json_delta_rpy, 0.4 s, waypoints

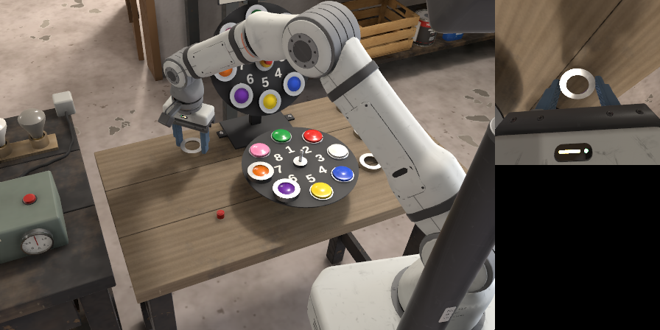R 568 396 57, 5 -3 -100, 53 85 0, 58. Camera -356 446 847, 72 -15 -68, -18 -98 2

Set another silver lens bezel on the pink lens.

{"arm": {"position": {"x": -72.3, "y": -44.8, "z": 41.0}, "rotation": {"roll": 0.2, "pitch": 0.3, "yaw": 23.6}, "grip": 0.48}}
